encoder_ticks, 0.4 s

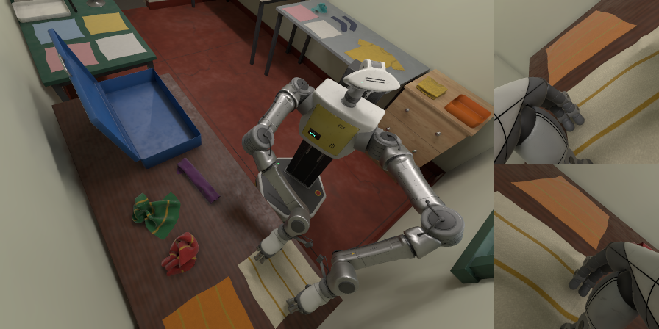R joints 94 15 -97 81 59 -77 111, 710 117 805, 1 0 -100, 96 -27 1, 45, tips 14 20 134, 26 82 135, 7 81 136, -11 44 71. L joints 95 63 -120 94 63 -21 60, 763 305 805, 2 0 -100, -96 27 -2, 46, tips 14 -20 134, 26 -82 135, 7 -82 135, -11 -43 72. Torso joints 578. Base. Camera 987 60 1776, -49 -24 -84, -62 77 14
3123,2217,949,2974,2719,1177,3308,45,14,20,134,26,82,135,7,81,136,-11,44,71,3132,2763,679,3120,2768,1805,2735,46,14,-20,134,26,-82,135,7,-82,135,-11,-43,72,578,0,0,2048

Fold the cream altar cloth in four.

3123,2217,950,2978,2719,1174,3312,52,13,17,134,26,86,135,7,85,136,-11,44,71,3131,2765,680,3123,2765,1804,2737,53,13,-16,134,26,-86,135,7,-86,135,-11,-44,71,578,0,0,2048
